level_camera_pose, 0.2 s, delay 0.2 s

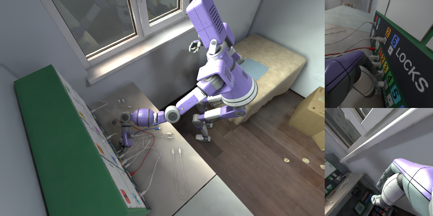R 195 879 1139, -48 36 -80, -86 0 51, 13, tips 15 27 124, 15 66 125, 6 44 74, -10 41 66. L -345 956 304, -60 65 -47, -65 -6 75, 0, tips 4 -36 122, 17 -59 125, 6 -45 63, -10 -43 56. Base. Camera 1006, -6 84 54, 100 7 0
R549720535452536420414500551013t500500500i500500500m500500500r500500500 L414739326440565453435494575000t500500500i500500500m500500500r500500500 B500500500

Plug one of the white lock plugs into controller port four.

R549720535452536420414500551012t500500499m500499500 L414739326440565453435494576011t507509501i499492500m500501504r500501504
